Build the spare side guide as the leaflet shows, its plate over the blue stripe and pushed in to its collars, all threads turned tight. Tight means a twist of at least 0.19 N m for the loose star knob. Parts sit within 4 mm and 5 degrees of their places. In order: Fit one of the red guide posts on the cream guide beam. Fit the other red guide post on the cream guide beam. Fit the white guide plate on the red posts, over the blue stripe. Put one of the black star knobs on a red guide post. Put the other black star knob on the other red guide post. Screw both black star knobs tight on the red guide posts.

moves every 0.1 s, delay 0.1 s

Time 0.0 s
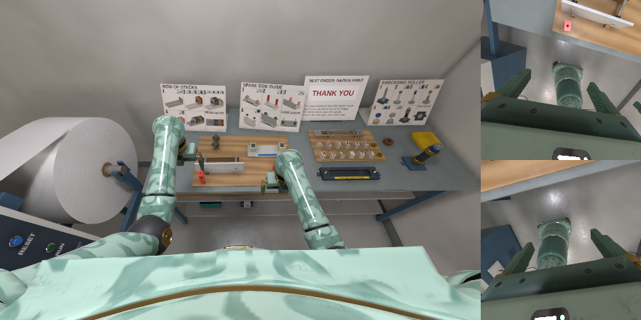C556 R537668327501600501600499503110e553612256 L446648343500600500600500504110e448604271

hold
Le492501500
Le479502501
Le470501501
L500500499e466499502
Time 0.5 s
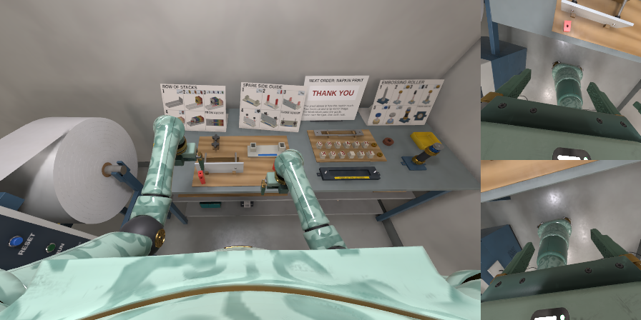C556 R537668327501600501600499503110e553612256 L446648343500600500600500504110e444605272

Le464497504
Le464494506
L500500499e464490507
L500500499e465487509
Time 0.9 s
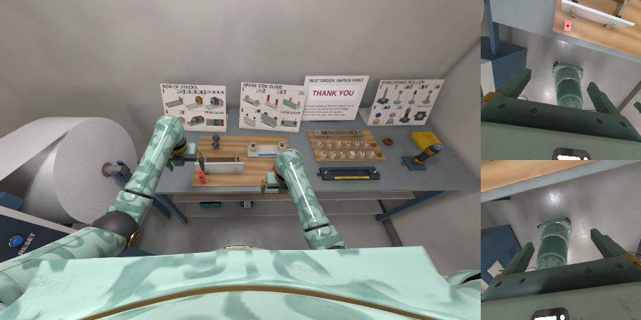C556 R537668327501600501600499503110e553612256 L446648343499600500600501504110e429603273

L500500499e466484511
L500500499e469482512
L500500499e471479513
L500500499e474478514
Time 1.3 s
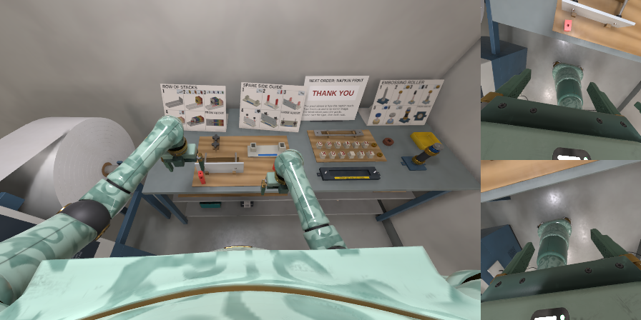C556 R537668327501600501600499503110e553612256 L446648343499600500600501504110e415597278

Le477476515
L500499499499501499500e481475515
R500499499 Le484474515
Re504500501 L499500500e488477513
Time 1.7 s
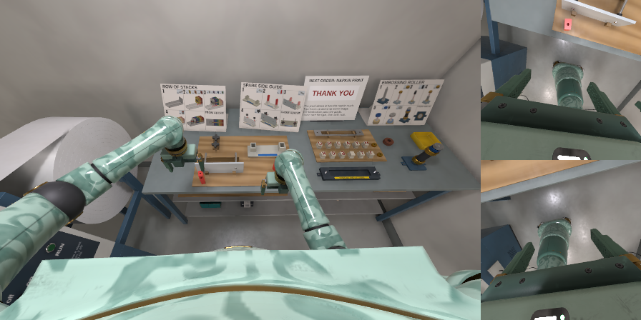C556 R537668327501600501600499503110e553612256 L446648343500600500600500503110e405587284

R500499500e518500505 Le494487507
Re531498510 L500499499500500500500
Re535496513 L501499499
Re535493515
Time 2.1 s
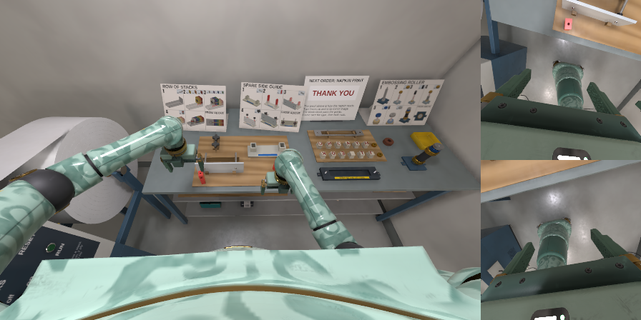C556 R537668327501600501600499503110e560612258 L446648343500600500600500504110e402581287

Re534490517
Re533487519
Re530485521
Re528483522
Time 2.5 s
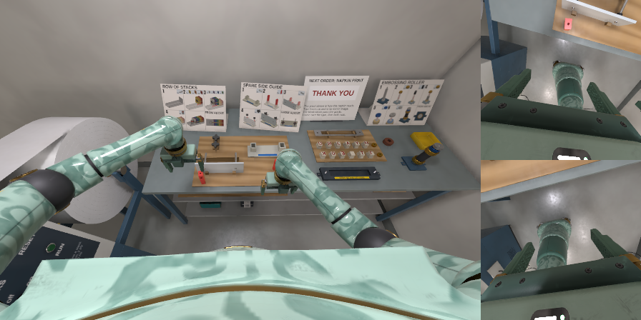C556 R537668327501600501600499503110e575608265 L446648343500600500600500504110e402581287

Re525481523
Re522480523
Re518478524
Re515477524
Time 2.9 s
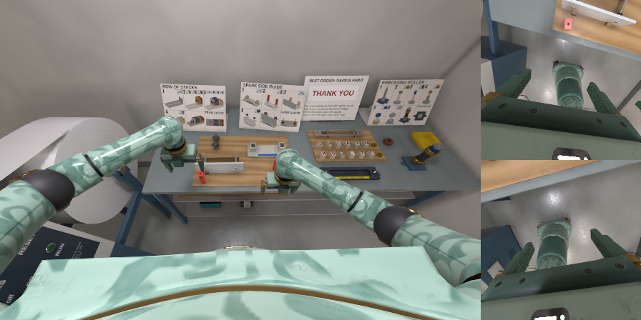C556 R537668327501600501600499503110e585600275 L446648343500600500600500503110e402581287

Re512477523
R500498500500499500460e510477522 L500499500
R496493498500495500460e506483516 L501490502
R491485495500490501460e503490509 L502478505
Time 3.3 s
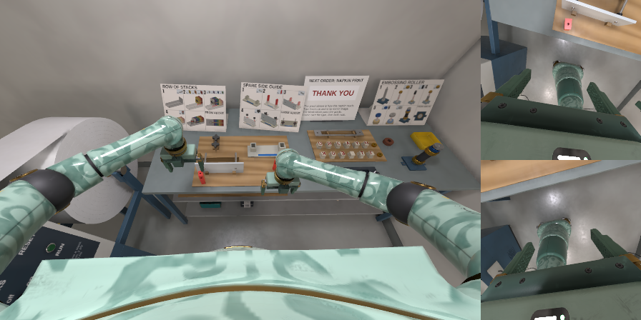C556 R537668327501600501600499505095e591590285 L446648343500600500600500504110e402581287

R483474490499482501476 L504462509
R478464487499475500500 L505448513
R473456485500469500500 L506440515
R470452483500465500500 L506436517
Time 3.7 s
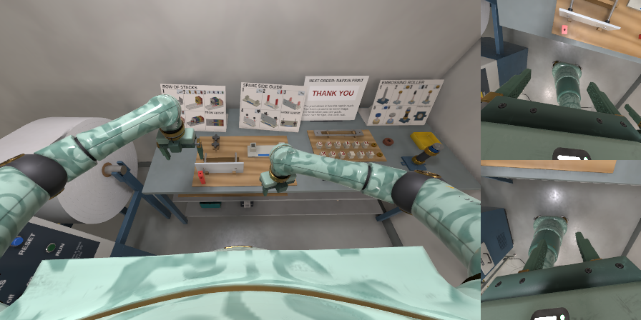C556 R529655323500600501594500534056e592586289 L448630348500600500600500504110e401574292

R469450482499464500500 L507436517
R468450482499464500500 L507437516
R468449482500464500500 L507437516500500501500
R468449482500464500500e475470528 L506442515
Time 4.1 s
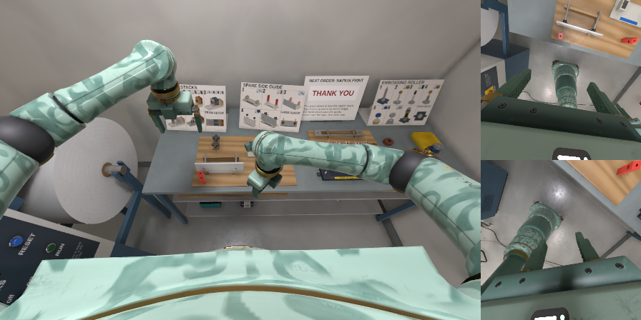C556 R516634315500600501563500577056e587578298 L451601355500600500600500503110e403558300

R468449481499464500500e472468527 L505456511
R469450482499465500500e469470523 L503470507
R470453483499467500500e469473518 L501485503
R473458485500470500500 L500495501
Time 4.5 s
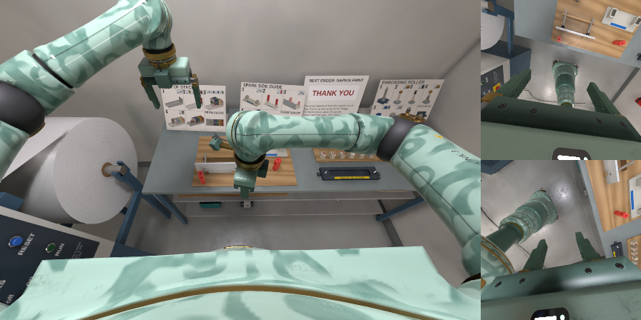C556 R502612307500600500515500599056e576565308 L453584359500600500600500503110e407545305

R481470489500478500500
R488480492500486500500
R494490496499493500500
hold
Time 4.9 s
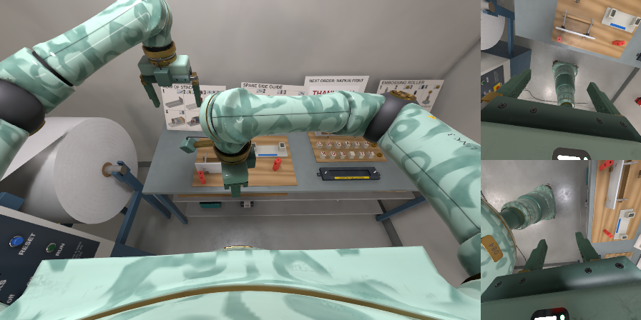C556 R495601303500600500486500599056e566556313 L453584360500600500600500503110e408544306

R500499500
hold
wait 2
R501500499
L500499499
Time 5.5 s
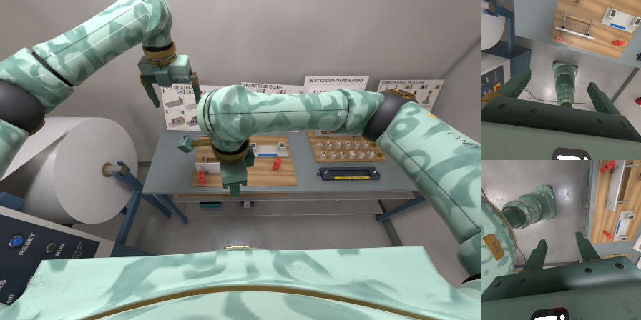C556 R495600303500600500485500599056e565556313 L453584360500600500600500503110e408544306

hold
hold
hold
B501501500
B503502500
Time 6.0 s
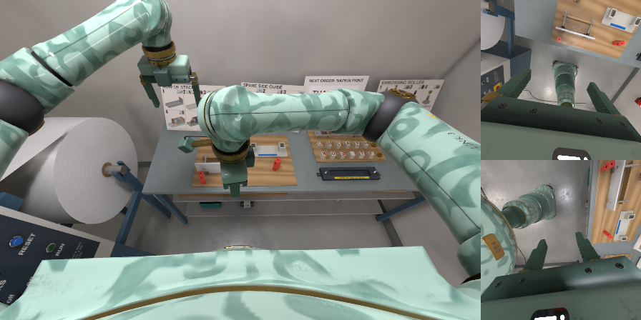C556 R495601303500600500485500599056e565556313 L453584359500600500600500503110e407544305

B505504500
B507505500
B510507500
B512508500
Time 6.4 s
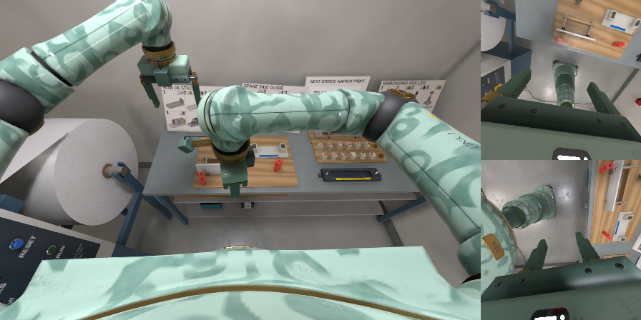C556 R495600303500600500485500599056e566556313 L453584359500600500600500503110e408544305

B514510500
B516511500
B518512500
B519514499
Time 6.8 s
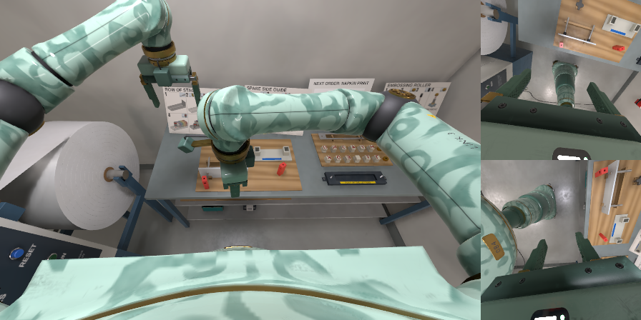C556 R495600303500600500485500599056e566556313 L453584359500600500600500503110e408544305

B520515499
B522515500
B523516500
B524517500
